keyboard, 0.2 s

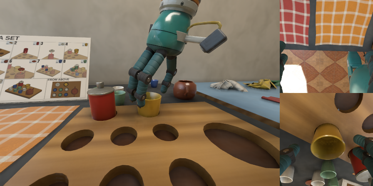R 32 64 214, -19 96 18, -69 0 -73, 89, tips 0 -54 146, 12 52 147, -12 52 147. L -386 -126 75, 0 100 0, 99 0 10, 126, tips 0 75 145, 12 -74 147, -12 -74 147. Base. Head -6 17. Camera 943, 0 29 96, 100 0 0

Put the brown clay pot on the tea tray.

R> d6 r22 z2
